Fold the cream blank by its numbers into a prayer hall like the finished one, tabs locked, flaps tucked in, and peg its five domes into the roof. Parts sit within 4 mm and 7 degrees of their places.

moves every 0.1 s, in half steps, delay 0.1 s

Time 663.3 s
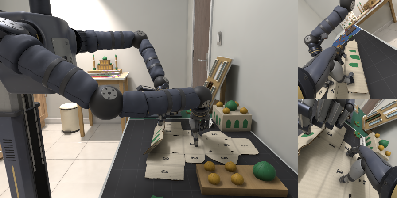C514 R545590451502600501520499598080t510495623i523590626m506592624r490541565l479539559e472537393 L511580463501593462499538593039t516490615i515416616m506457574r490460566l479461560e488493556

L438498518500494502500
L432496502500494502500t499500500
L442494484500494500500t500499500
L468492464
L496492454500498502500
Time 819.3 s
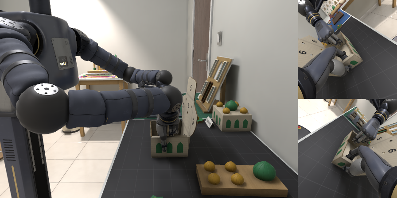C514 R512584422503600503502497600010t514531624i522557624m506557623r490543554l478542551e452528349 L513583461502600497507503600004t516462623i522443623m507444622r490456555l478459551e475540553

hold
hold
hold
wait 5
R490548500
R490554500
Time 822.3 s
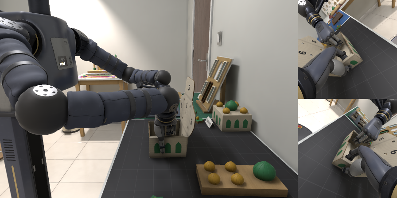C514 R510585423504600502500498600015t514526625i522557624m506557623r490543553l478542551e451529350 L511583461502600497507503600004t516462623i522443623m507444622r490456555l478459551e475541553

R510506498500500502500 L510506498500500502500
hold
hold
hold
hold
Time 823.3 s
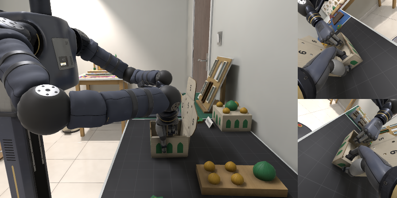C514 R511584422505600501500499600013t514528625i522557624m506557623r490544554l478542551e452529350 L512583460502600496507504600004t516462623i522443623m507444622r490456555l478459551e475540553

hold
hold
R492532500506502508500
R488550500508502512500
R486552498506502514500
hold
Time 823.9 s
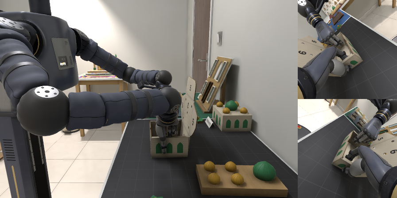C514 R511585423503600503500497600015t513526625i522557624m506557623r490543553l478542551e451529350 L512583461502600496507503600003t516462623i523443623m507444623r490456555l478459551e475540552

R490550494
hold
R492550494504502510500
hold
R494556494
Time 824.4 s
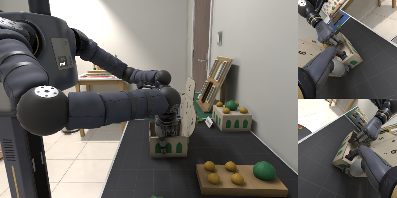C514 R510585423503600502500498600015t513526625i522557624m506557623r490543553l478542551e452530350 L511583461502600496507503600003t516462623i523443623m507444622r490456555l478459551e475541553

R494562494
hold
hold
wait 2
R494560490
hold
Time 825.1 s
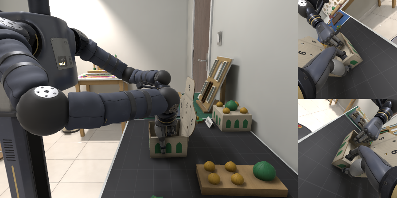C514 R510585423504600502500498600017t514525625i522557624m506557623r490543552l478542551e452530350 L511583461502600496507504600003t516462623i523443623m507444622r490456555l478459551e475541553

R510508496500500502500 L510506496500500502500
hold
hold
hold
hold
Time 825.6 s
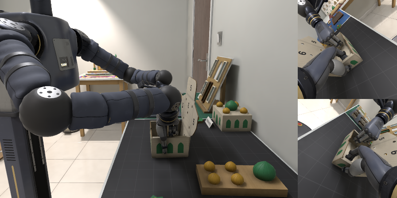C514 R512585422505600500500500600015t515527625i522557624m506557623r490543554l478542551e452529350 L512583460503600497507503600004t516462623i523443623m507444623r490456555l478459551e475541553

L496522502500500504500
L494534504500500508500
L492538504502498508500
hold
R500512504
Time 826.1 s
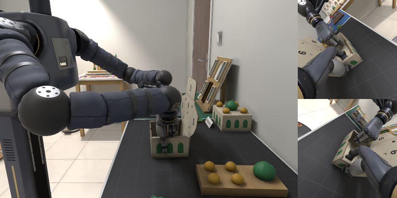C514 R512585422505600500500500600015t515527625i522557624m506557623r490543554l478542551e452529350 L512583460502600496506503600004t516462623i523443623m507444622r490456555l478459551e475541552

hold
R498516502
R492538500506502510500
R486560498508504516500
R484564496
hold
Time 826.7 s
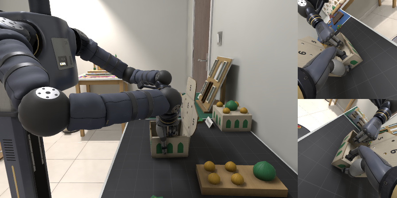C514 R511585423503600503501497600017t514524626i522557624m506557623r490543552l478542551e452530351 L512583460502600496506503600003t516462623i523443623m507444623r490456555l478459551e475541552

hold
hold
hold
R510506498500500502500 L510506498500500502500
hold
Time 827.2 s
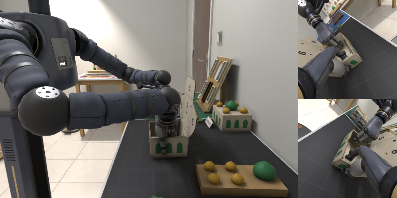C514 R511585423504600500500500600017t514525626i522557624m506557623r490543552l478542551e452530351 L511583461502600497507503600003t516462623i523443623m507444623r490456555l478459551e475541552

hold
hold
hold
R498512502 L494522500500500504500
L490534502500500506500
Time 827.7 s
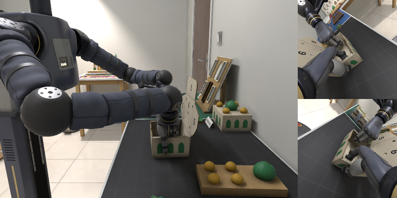C514 R512585423505600500500500600015t515527626i522557624m506557623r490543554l478542551e452530351 L513583460502600497507503600004t516462623i523443623m507444623r490456555l478459551e475541552

L490536504502500508500
hold
hold
R490538500506502510500
R482560496510502514500
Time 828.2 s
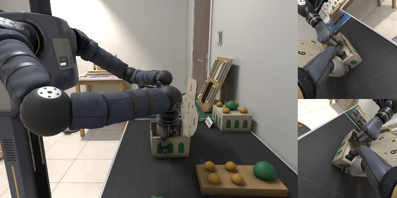C514 R512585423505600500500500600015t515526626i522557624m506557623r490543554l478542551e452530351 L512583460502600497507503600004t516462623i523443623m507444622r490456555l478459551e475541552

R480562494508502514500t502522494
R482562492
hold
hold
hold
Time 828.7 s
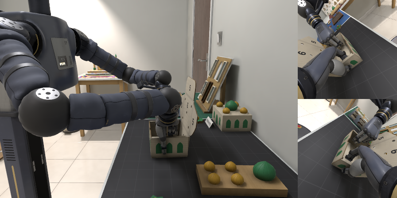C514 R511585423504600502500498600018t514524626i522557624m506557623r490543552l478542551e452531351 L511583460502600497507503600004t516462623i523443623m507444622r490456555l478459551e475541552

R510506498500500502500 L510506498500500502500
hold
hold
L498506498
R498510502
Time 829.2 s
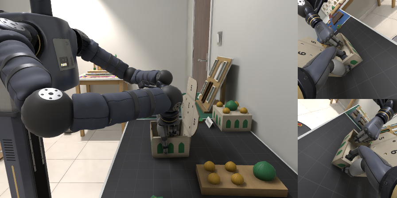C514 R512585423505600500499500600015t515527626i522557624m506557623r490543554l478542551e452530351 L513583460502600497507503600004t516462623i523442623m507444623r490456555l478459551e475541552

L498512498
L492524500500500504500
L490534504502498506500
L490536504
hold
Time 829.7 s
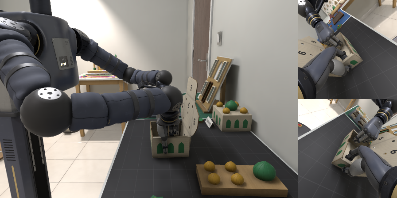C514 R512585423505600501500499600015t515527626i522557624m506557623r490544554l478542551e452530351 L512583460502600497506503600004t516462623i523443623m507444623r490456555l478459551e475541552

L490536504
hold
R496518502504502506500
R488542500508504510500
R480560496510504514500
R480562494
R482562492
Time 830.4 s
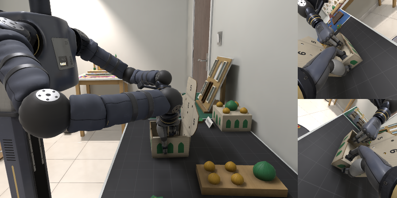C514 R512585423504600504501496600018t514524626i522557624m506557623r489543553l478542551e451531351 L512583460502600497506503600003t516462623i523443623m507444623r490456555l478459551e475541552

L498536504502500508500
R490560490
hold
R510506498500500502500 L510506496500500502500
hold
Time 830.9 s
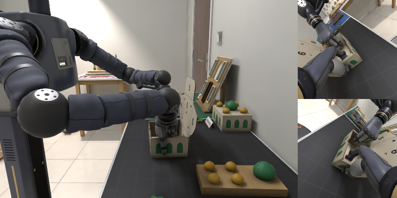C514 R511585424504600502500498600018t513523626i522557624m506557623r490543552l478542551e451531351 L511583460502600497507503600003t516462623i523442623m507444623r490456555l478459551e475541552

hold
hold
R496510504
L498508498
L494520502500500504500
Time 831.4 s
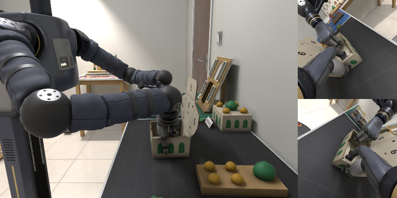C514 R512585423505600500500500600016t513526626i522557624m506557623r490543554l478542551e452531351 L512583460502600497507503600004t516462623i523442623m507444623r490456555l478459551e475541552

L490532504500500506500
R502500500500500500500 L502500500500500500500
hold
hold
Rt502519494
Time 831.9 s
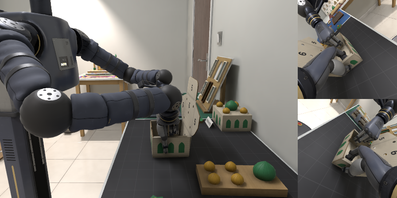C514 R513585422506600499499501600014t514527625i522557624m506557623r490544555l478542551e452530350 L513583460503600497507503600004t516461623i523442624m508444623r490457556l478459551e475541552

hold
hold
R500500498504500504500t503530489i499494498m499494497r500499502l501500501 L498508498
R502496494506498508500t505543480i499487494m499488493 L498512498
R504492488506496510500t506543479m499488493r500499501 L498518500
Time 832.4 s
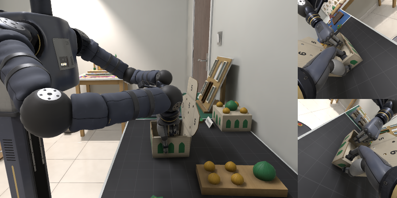C514 R512584422505600500498500600012t514528625i522556623m506556623r490544555l478542552e452530350 L513583460503600496507503600004t516461623i523442624m508444623r490456555l478459551e475541553

R506488486506496510500t506545479i498488495m499488494l500500499 L500524500
R506490488506498508500t506542479 L500524502
Rt505539480i498489495r500499500
R504498498504502504500m500490494 L498524504
hold
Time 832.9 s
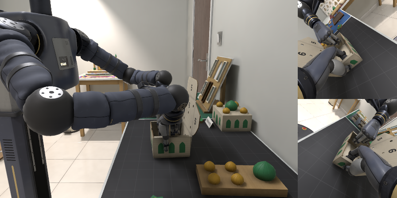C514 R513583420500600503495497600003t514534624i523552622m505552622r490544556l478542551e453530351 L513583460504600496507504600003t517461623i523442624m508444623r490456555l478459551e474541552

R504498496
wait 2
R504498496508502504500
R504498494516504504500
R504496492522504504500
R504496492526504504500
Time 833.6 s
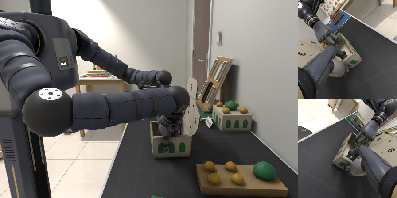C514 R513582420500600507495493600004t514533625i524552622m504552621r490544557l478542551e452531351 L513583460504600496507504600003t517461623i523442624m508444623r490456555l478459551e474541552

R504496492526502504500
R504498492526502504500
R504496492524504504500
R504496492524504504500t504541479i496488494m502490494r500499499
R504498492520504504500
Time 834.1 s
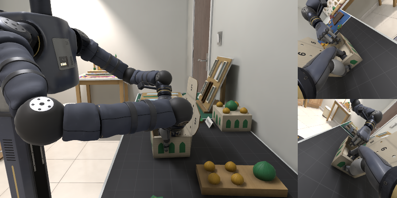C514 R513582420499597526495474596005t514533625i524552623m503553622r490545557l478542551e448535351 L513583460504600496507504600003t516461623i523442624m508443623r490456555l478459551e475541552

hold
Rt504540480m498490495
hold
hold
R502500500494502504500 L498526504
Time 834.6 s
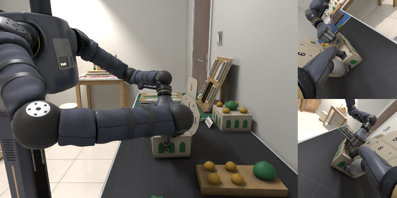C514 R513581419499594533495467594005t514533625i522553623m508554623r489545558l478542551e447536351 L513583460504600496507504600003t516461623i523442624m508443623r490456555l478459551e474541552

R502500502486502504500t504539480m498489493 L498528504
R502500504482500502500
R502504504480500502500
R502504504480500502500
R502504504478500502500e518478500
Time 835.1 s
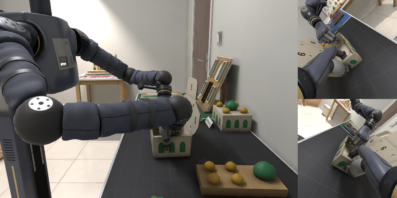C514 R513581419500597523496477597004t514534624i522554623m508554623r490544556l478542551e449534350 L513583460504600496507504600003t517461623i523442624m508444623r490456555l478459551e474541552

R502504506478500502500
R502504504480500502500
R502504504488500502500
hold
hold
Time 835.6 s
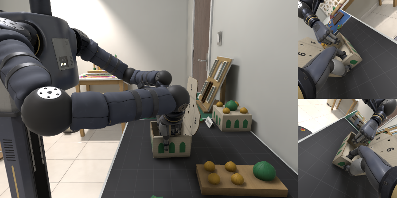C514 R513582420499600504496496600003t514535624i522553623m508553622r490544556l478542551e453530351 L513583460504600496507504600003t517461623i523442624m508444623r490456555l478459551e475541552

R502506500t504534483i499489495m497492496r500499500
R502512502t503529487i499492496m497495498
R502514502t502526489i499493497
R502516502t501523491i499495498m499495498
R502520502t501521492m500496498
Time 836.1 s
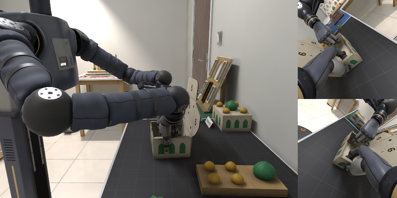C514 R513583420499600504496496600004t514534624i522553623m506554622r490543556l478542551e453530351 L513583459504600496507504600003t517461623i523442624m508444623r490456555l478459551e475541552

R502524502t501520493i500496499m500497499
R502528502t501519493
R502532500t503521493i500499500m500498500
Rt503520493m500499500
hold
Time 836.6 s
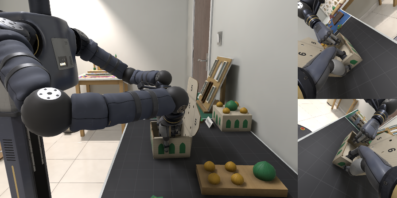C514 R513583420501600504496496600005t514534624i523553623m506554622r490543555l478542550e453530351 L513583459504600496507504600003t517461623i523442624m508444623r490456555l478459551e475541552

Rr500500501
Rt502519493
hold
Rt502519494
Rt502514496i500499500 L498530506
R502524502t500505499m500499500 L498532506
R502514502t500499500i500501500m500501500r500500501 L498534506
R502504500t500498500i500502500m500502500
R502490500t500498500i500504500m500504500
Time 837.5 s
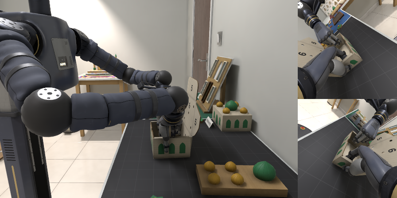C514 R513583420501600504496496600007t514532625i523554624m506554623r490544555l478542550e453530351 L513583459504600496507504600003t517461623i523442624m507444623r490456555l478459551e475541552

R500472498504500504500t500497499i500505500m500505500
R500456496508500502500t501489499i501514501m500514501r500498504l501499504
R500450494508500502500t501482500i501522502m500522502r500499504l500499503
R500446494510500502500t501477500i501528501m500527502r500499504l501498506
R504430496514508500500t500480500i500523500m500523501r500497504l500500503e488476478
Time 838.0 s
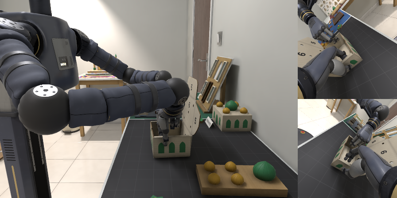C514 R512575420499600508496492600034t515521624i524569625m506570624r490542559l478541553e452528349 L513583460504600496507504600003t517461623i523442624m507444623r490456555l478459551e474541552

R506414498518518500500t500487500i500514500r500498504l500501503e482472472
R510408500520524500500r500499505l500500502e480474472
R512416502522524500500m500502500
R518428502522522498500
R520438500522522498500l501500501
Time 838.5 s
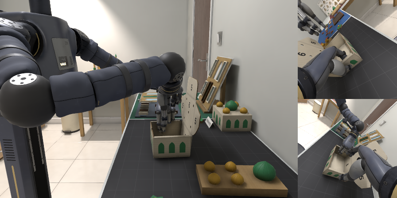C514 R513553420502597524511476597077t515500624i524593625m506592625r490540565l478540558e448522343 L513583460504600496507504600003t517461623i523442623m507444623r490456555l478459551e474541552

R520448500524524496500l501500501
R524454500524526492500
R530458502524526490500l500499501
R534462504522524490500
R540470504522524492500
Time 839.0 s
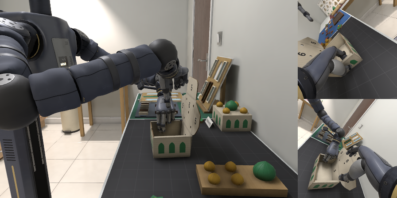C514 R518538421513591540528458586078t515500624i524593625m506593625r490540566l479540559e442522339 L513583459504600496507504600003t517461623i523442623m507444623r490456555l478459551e474541552

R544476506524526492500
R550488510524526490500e496514504
R556498512522526490500
R566510514520524490500
R570520516516522492500
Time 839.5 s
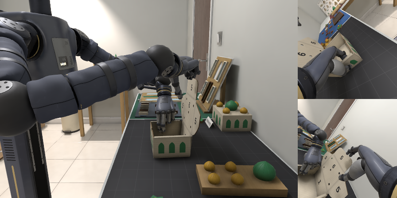C514 R529531423531579553541438567078t515500624i524593625m506593625r490540566l478539560e441525340 L513583460504600496507504600003t517461623i523442624m507444623r490456555l478459551e474541552

R548540510508514494500
R516556504502502496500
R500544500500486494500
R500518500500474492500
R502506502500466490500
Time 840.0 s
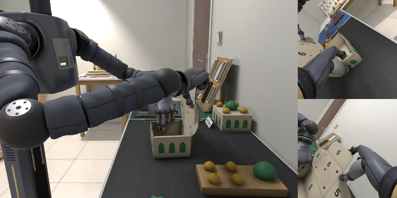C514 R539539426541571557542430558078t515500624i524593625m506593625r490540566l478539560e443535347 L513583459504600496507504600003t517461623i523442623m507444623r490456555l478459551e474541552

R502504504500464488500t500501500
R498504504498468484500t499501500
R494504504494470480500
R490506504492472478500e518496512
R492506504490472476500t496502500i501499500
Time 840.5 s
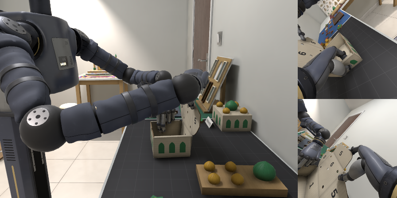C514 R537539427532567567514427567079t518499624i523593625m506593625r490540566l478539560e449540355 L513583460504600496507504600003t517461623i523442623m507444623r490456555l478459551e474541552

R492508504486474476500t494503500
R494510506484478476500t493502500
R494512506482480474500t492501500i502499500
R492514506484480472500t491500499
R494522504490482476500t490500499
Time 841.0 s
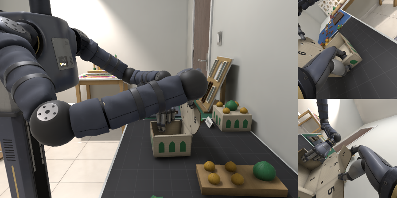C514 R533540428532568566484436575076t519502625i523593625m506593625r490540566l478539560e452538357 L513583460504600495507504600003t517461623i523442624m507444623r490456555l478459551e474541552

R496528500494482482500t490499499
R496532498498482486500i503501500
R496538500498484488500t493498499
R494552504494490486500t494498500
R494564506488496486500i502501501e486514498
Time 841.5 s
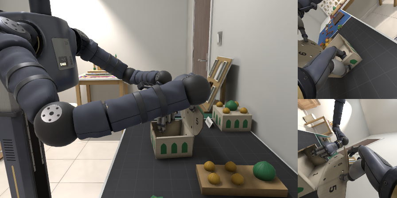C514 R530545427533565568463443573075t513502624i524593625m506593625r490540566l478539560e453539359 L513583459504600495507504600003t517461623i523442624m507444622r490456555l478459551e474541552

R498556508480502486500t497497500e484506488
R502544510474508490500t499497500e488496484
R502534512472510492500t500497499
R502530510472510492500t504502500i499500500m500497500
R504520506482506494500t505507501i498498500m500494500r500500498l501500498
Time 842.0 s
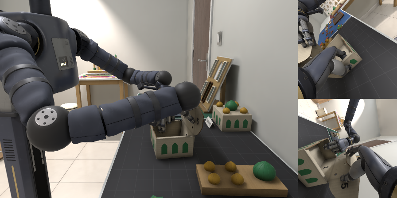C514 R529557429542572555460460583080t510499624i526594626m506595625r490540566l478539560e450541357 L513584459504600495507504600003t517461623i523441624m507444622r490456555l478459551e474541552

Rt504509501r500500497l501500497
Rt502498500i499500500m501500501r500500501l501500500
Rr500500502l500500502
Rm501502501l500500502
Ri500500499
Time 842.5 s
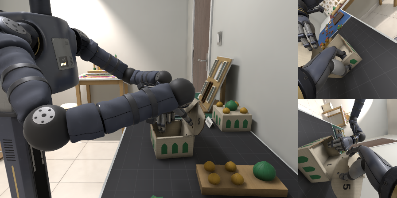C514 R529559430546574548461468586075t515502625i523593626m506593625r490540566l479539559e449540356 L513584459504600495507504600003t517461623i523441624m507444622r490456555l478459551e474541552

hold
R504502498500502502500t500504500i500498500m500496500
R498486488504510510500t500512500i500490500m499489500
R490470478508518520500i500487500
R484464474510522524500t500511500i500489500m500488500
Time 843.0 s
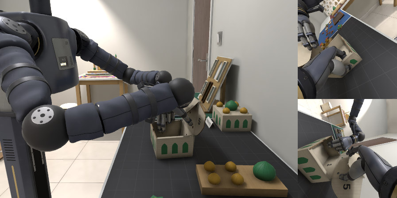C514 R528558429545575548464466587070t515505625i523590626m507591626r490540566l479539560e448540354 L513584459504600495507504600003t517461623i523441624m507444622r490456555l478459551e474541552

R478468474510524524500t500510500i500490500m500488500
R470476474512522524500i500495500m500493500
R464484476516518524500t500502500i500495500m500494499
R452490478518514524500t500498500i500499500m500498499
R444494480518514526500t501505499i500496500m500495499r500500499l500500499
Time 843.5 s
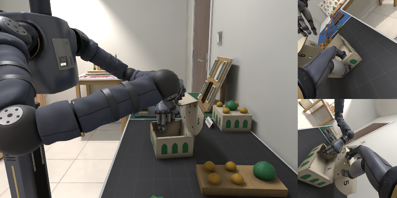C514 R520550422538579548490452587042t515519625i523575625m506577626r490540566l479539560e438537345 L513584459504600495507504600003t517461623i523441624m507444622r490456555l478459551e474541552

R452498476520512526500t501515497i500492498m500492498r500500497l500500497e442492468
R470504472522512524500t502520496i499490498m500490498l501500497
R492516464524512522500t499496501i500503501m500502501r500500501l500500501
R508524460524510518500t499489502l500500502
R512520472514506512500i501507501
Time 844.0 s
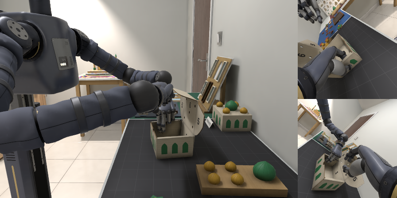C514 R509549416528577558511438578018t516533622i523566624m506567623r490540564l479539557e424537339 L513584459504600495507504600003t517461623i523441624m507444622r490456555l478459551e474542552

hold
hold
R504502500500500500500
R504502500
L498532506
